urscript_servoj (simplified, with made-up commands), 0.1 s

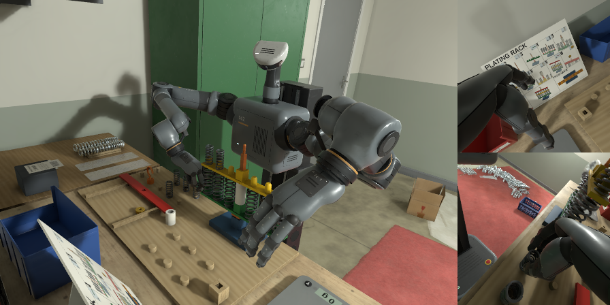R joints 83 63 -75 125 125 -57 -33, 377 -4 965, -20 -5 -98, -26 97 0, 21, tips 17 27 124, 25 65 124, 6 64 125, -13 40 66. L joints 36 88 -1 78 98 -85 6, 560 532 1173, 0 -26 -97, -100 1 0, 96, tips 17 13 122, 29 -106 123, 6 -107 125, -18 -107 121. Torso joints 617. Camera 898 808 1486, -59 -72 -38, -79 61 6
right: servoj([1.4458, 1.1044, -1.3083, 2.1854, 2.1744, -0.9928, -0.5725])
right: rq_move(199)
right: set_thumb([0.017, 0.027, 0.124])
right: set_index([0.025, 0.065, 0.124])
right: set_middle([0.006, 0.064, 0.125])
right: set_ring([-0.013, 0.040, 0.066])
left: servoj([0.6279, 1.5377, -0.0214, 1.3690, 1.7046, -1.4848, 0.1067])
left: rq_move(0)
left: set_thumb([0.017, 0.013, 0.122])
left: set_index([0.029, -0.106, 0.123])
left: set_middle([0.006, -0.107, 0.125])
left: set_ring([-0.018, -0.107, 0.121])
set_torso([0.617])

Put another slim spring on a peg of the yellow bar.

right: rq_move(200)
right: set_thumb([0.017, 0.025, 0.124])
right: set_index([0.025, 0.061, 0.124])
right: set_ring([-0.013, 0.040, 0.067])
